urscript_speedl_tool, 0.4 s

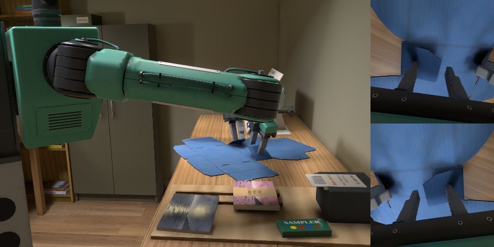R 244 353 1202, -13 92 36, 31 38 -87, 48. L 198 353 1326, 12 93 -34, 31 -36 -88, 48. Base. Camera 392, -1 21 98, 100 3 0

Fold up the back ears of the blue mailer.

speedl(in_tool([-0.004, -0.003, 0.012, 0.05, 0.01, 0.00]), a=5) # right
rq_move(122) # right
speedl(in_tool([-0.004, 0.006, 0.016, -0.06, 0.00, 0.00]), a=5) # left
rq_move(142) # left
set_base([0.001, 0.000, 0.001])
